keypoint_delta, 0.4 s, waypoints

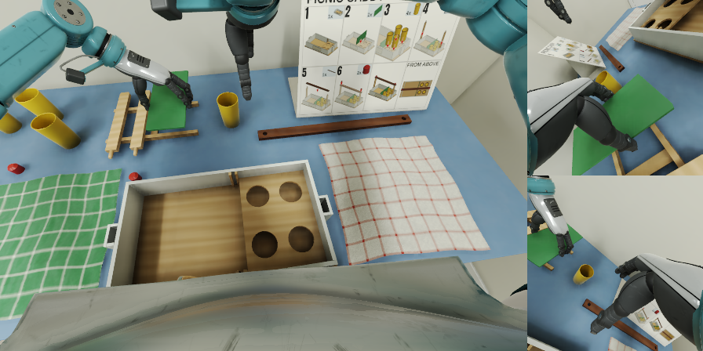R -32 240 345, 0 100 0, -8 0 100, 96, tips 15 -12 123, 21 106 124, 4 106 125. L -254 395 425, 0 100 0, -99 0 -14, 90, tips 15 4 124, 21 -101 125, 4 -100 125. Base. Camera 489, 0 88 47, 100 0 0

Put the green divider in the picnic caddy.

L510463486516500502488498496t501477502i499515503m500507500
